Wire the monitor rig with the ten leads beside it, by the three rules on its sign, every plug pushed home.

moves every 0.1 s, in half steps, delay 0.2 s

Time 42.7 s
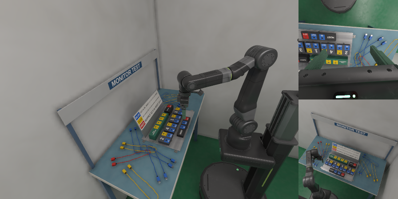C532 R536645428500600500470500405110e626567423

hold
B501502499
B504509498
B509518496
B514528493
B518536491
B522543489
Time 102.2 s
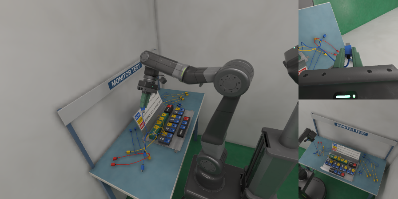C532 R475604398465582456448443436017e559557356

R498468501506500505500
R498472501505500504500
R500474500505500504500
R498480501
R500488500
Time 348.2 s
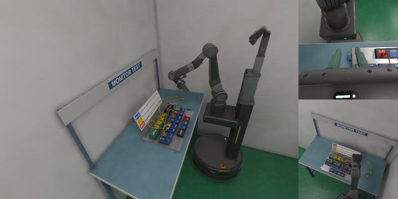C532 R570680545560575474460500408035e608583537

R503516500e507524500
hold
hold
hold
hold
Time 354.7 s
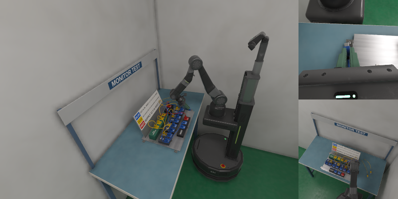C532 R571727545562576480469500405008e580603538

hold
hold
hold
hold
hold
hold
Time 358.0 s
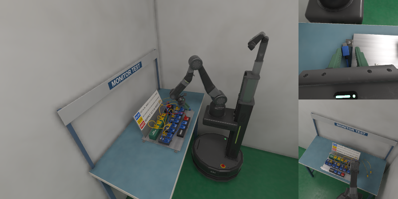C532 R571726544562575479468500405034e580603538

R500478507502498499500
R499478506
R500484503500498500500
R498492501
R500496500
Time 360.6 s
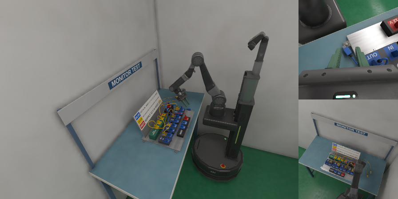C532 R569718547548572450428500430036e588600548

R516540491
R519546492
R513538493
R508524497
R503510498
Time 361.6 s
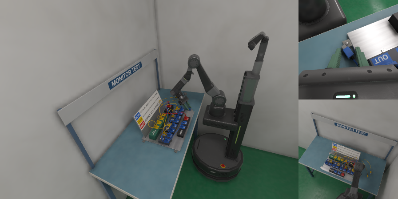C532 R573729545548572449428499430036e581604549

hold
hold
hold
hold
R500500497500500500500
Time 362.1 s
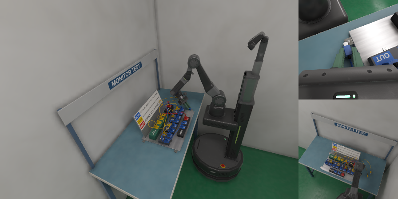C532 R573729547549572451430501429019e580605549

hold
hold
R499500491
R500500497500500500500
hold
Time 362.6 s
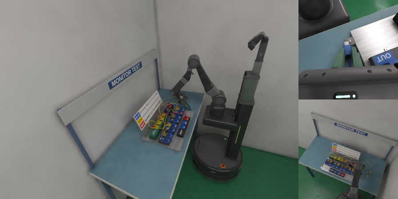C532 R573729548551572453431502428018e580605549

R499500496
hold
R502500499500500500500
hold
hold
hold
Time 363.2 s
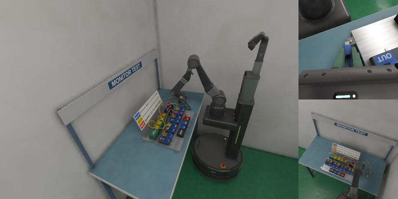C532 R573729548553572454432503427017e580605549

hold
R502498499500500500517
hold
hold
R502500499
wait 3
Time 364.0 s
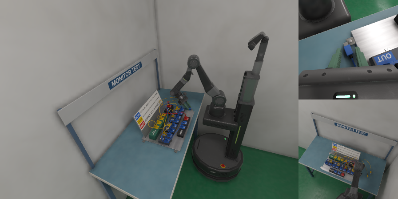C532 R573729548553572454432503427034e580605549

hold
R500496490501502502500
R497490482500504503500
R494478485498506504500
R491468494497506502500
R492470499498506501500
R494478499498504501500
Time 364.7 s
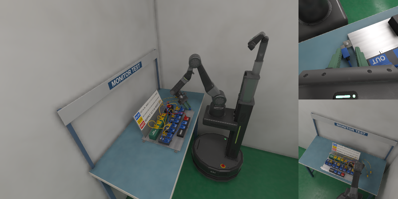C532 R572726546550572453430501428034e582603548

hold
R500496500
hold
hold
R501488509501492502500
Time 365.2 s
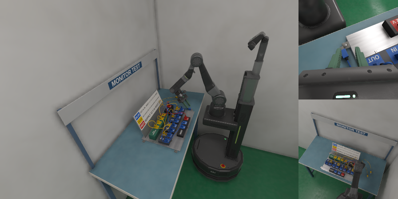C532 R571722545548572450428500430034e586601548

R501478519502480503500
R502482520503464505500
R504492516505452507500
R504502509503458505500
R505508506502474503500
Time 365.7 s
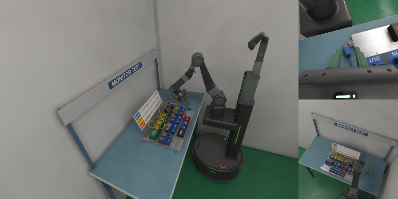C532 R571719549555574461443500418034e587600546

R503506505501488502500
R501502502
hold
hold
R499506496502500499488
R499514491500498497500
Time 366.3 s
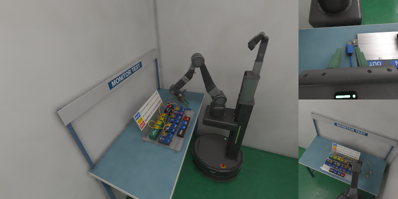C532 R571720550559576472458500409034e586600542

R505520489
R511522492
R517528493
R517534493
R514528495
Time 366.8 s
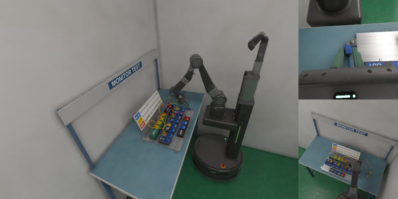C532 R571723548560575473459501409022e583602542

R508518497
hold
R504504499500500500478
R504504499502500499500
hold
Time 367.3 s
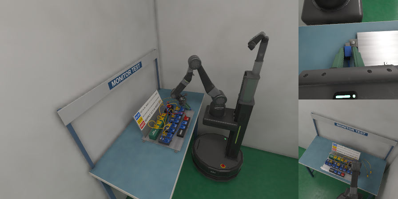C532 R574729547559576472458500409022e580604542

hold
hold
hold
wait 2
R504480499
R503452500
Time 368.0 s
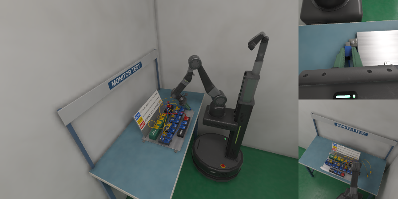C532 R574729547558576472458499409017e580604542

R502416499
R500390497
R501376494
R500372493501500502500
R496374488504500509500
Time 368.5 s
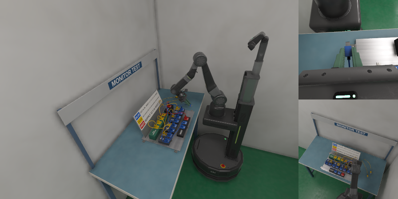C532 R574714547559576473458500409017e593597540

R494376482506500515500
R491380474512502523500
R486386466516502533500
R479408451521502544500
R476436439526502553500
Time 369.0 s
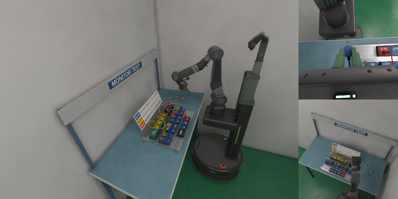C532 R572681543550584478458501409017e622588535

R472466434526502557500
R472490434528500559500
R471512432526500557500
R473524431525502556500
R475532434523502552500
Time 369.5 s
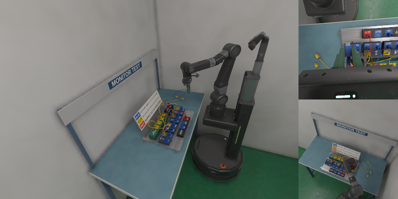C532 R566666528506600500456503410017e651588538

R478538435521500546500
R480544438519500543500
R481548440518500539500
R484550443517500537500
R483554446516500536500
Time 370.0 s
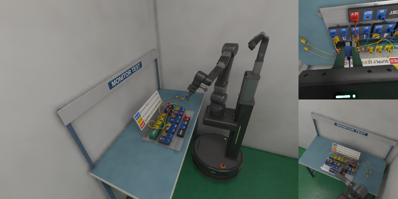C532 R560675510463590521454502411017e651589547

R483560448516498536500
R479570451515498531500
R472588458510500520500
R466604470504500509500
R468602486
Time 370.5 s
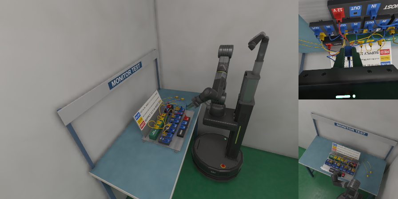C532 R555689496436569533454500411017e634587528

R476588500
R487562507
R496540505
R500520503
R500510503
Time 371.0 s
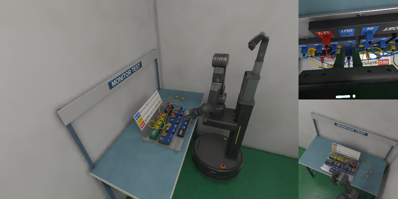C532 R548712491433566535454500411017e615594502

R500504503
hold
hold
hold
hold
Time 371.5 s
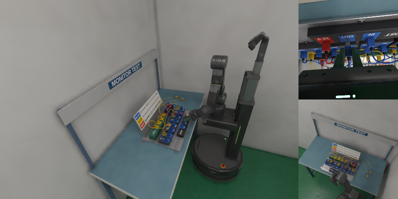C532 R548716492434566535454500411017e612596500

hold
hold
R500498503
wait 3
R501502502501498502500
R501506502
R501510502501498502500
R500512503
R500512503
R501514502
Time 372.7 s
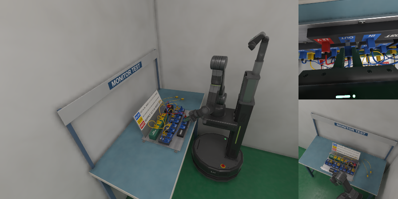C532 R548717492433565535455501411017e611596499

R500510503
hold
hold
R500508503
R500516503
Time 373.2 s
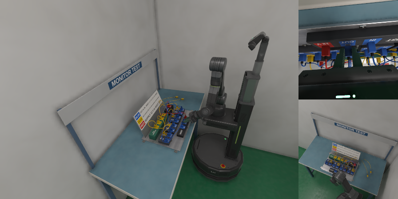C532 R548720492432565534455500411017e609598497

R500522503
R500524503499500498500
R500520503
hold
hold
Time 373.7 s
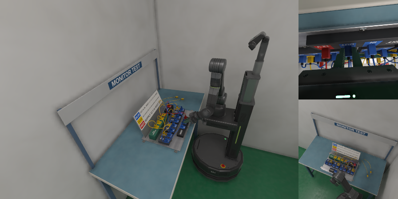C532 R548721492431563535455500411017e607599494

R500514503
R500508503
R500504503
R500500503498500497515
hold
hold
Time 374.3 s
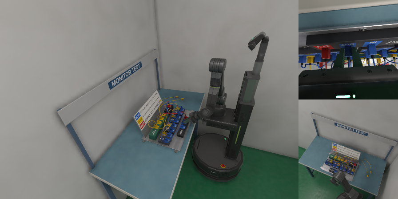C532 R548721492431564534455500411017e607599495

R500498503
hold
hold
hold
R509492499
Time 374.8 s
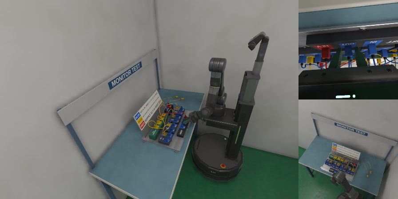C532 R548721492432565534455500411032e608598496

R520480493500500500503
R536454489499500496500
R547434491497500490500
R543438501493498480500
R529456516489498468500
R517470527487496465500
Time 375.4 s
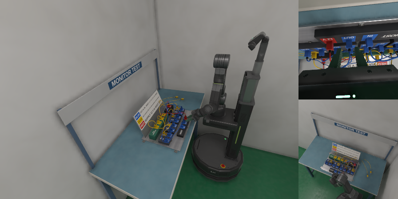C532 R554712490434567534455501411033e619593504

R512474533487496465500
R508478541488496467500
R505480545488496467500
R505484551488496467500
R502486558489496468500
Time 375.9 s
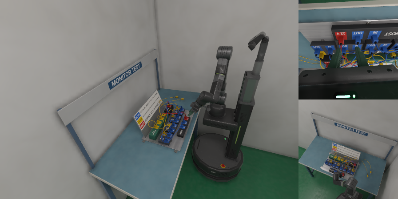C532 R559704497456587523459504409035e632587526

R499486564491496467500
R498486573491496467500
R495488582488496467500
R494490595487496465500
R492492609489496464500
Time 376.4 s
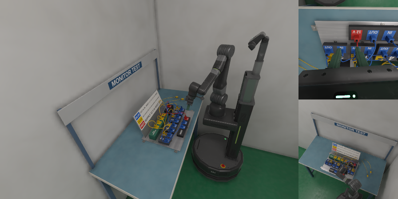C532 R560699513484598512464505407035e637587533

R489494619489496461500
R489496626489494461500
R489500629490494463500
R487502630492496464500
R487506630490496465500
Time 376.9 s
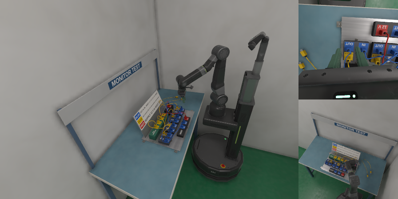C532 R557697541517599499469504405035e624588532

R487510630490496465500
R487512630493496466500
R486518628493494466500
R487524625491494467500
R487534623491496467500
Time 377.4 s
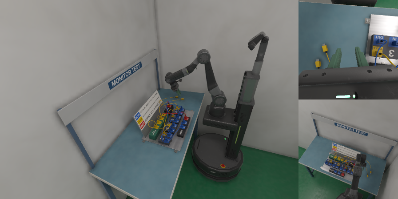C532 R553699574546588490474502404035e596596545

R489544619492496469500
R489558604493496473500
R491568583496496481500
R494564553499498488500
R498552528
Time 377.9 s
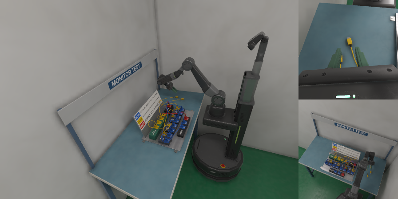C532 R549708606568572484477499403035e571617567

R500536510
R500522503503498500500
hold
R502502499
hold
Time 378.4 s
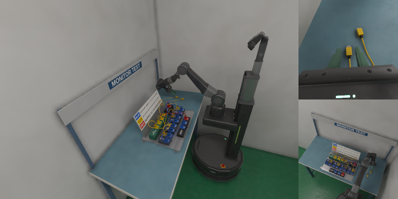C532 R548721614571568484478500402035e563627574

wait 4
R502498496
hold
hold
hold
R506510498499500496500
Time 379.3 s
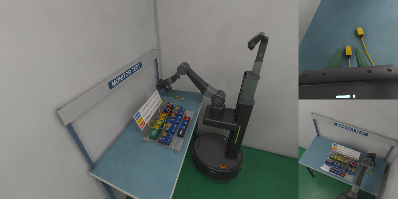C532 R548721613571568484478500402035e563627574

R512522496498500494500
R515534497499500491500
R515536497497502490500
R510530497499502491500
R506518498499500496500
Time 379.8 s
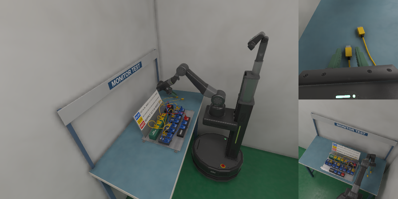C532 R550726613575564484478500402035e561630575

R503508498
hold
hold
R502498499500500500465
hold
hold
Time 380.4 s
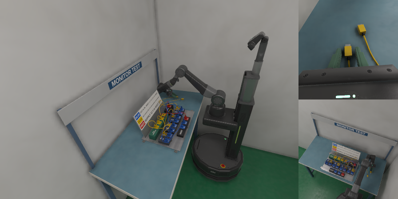C532 R551730613577562483478500402035e559634576

hold
hold
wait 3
R500478497
R499450496
R498414487
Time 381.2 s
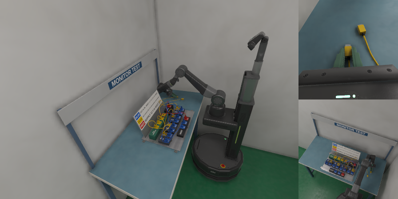C532 R551730613577561483478500402017e559634576

R494390477501502504500
R488382462504502512500
R480388445507502520500
R472404424511504529500
R465422410513506535500
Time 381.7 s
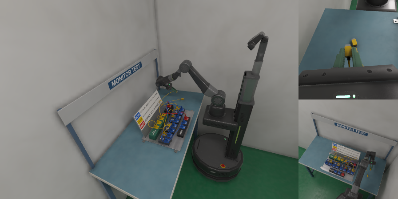C532 R549705607573567484477501403017e568621569

R458440397515506541500
R452458389514506544500
R449476381514506547500
R448490380515508548500
R445500379517508552500
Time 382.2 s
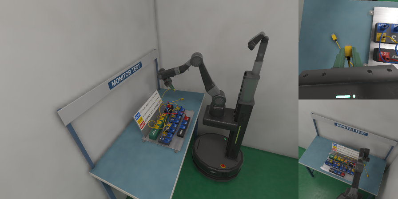C532 R539689584548587490473504404017e586601549

R444508380517508552500
R440516383518506553500
R440522388519506558500
R442526399520508559500
R445524414519508558500
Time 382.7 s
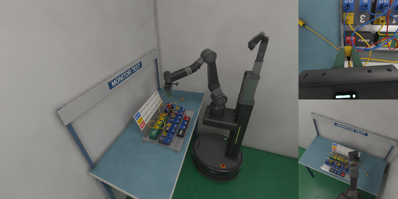C532 R523690549500600506463506407017e604592534

R453522431516506550500
R461520449513504542500
R469522463511502536500
R472524471511502532500
R470538472508502521500
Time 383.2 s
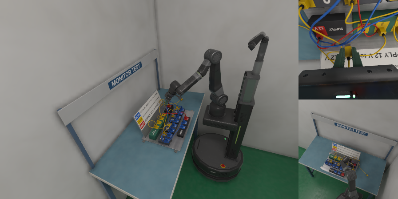C532 R510696530458588522456502410017e610591526

R470552475505500514500
R478558484
R488554494500500503500
R496534501
R500518503
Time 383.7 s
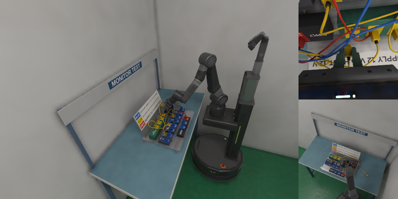C532 R504707523446580527455500411017e598595521

hold
hold
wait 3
R502498503
hold
hold
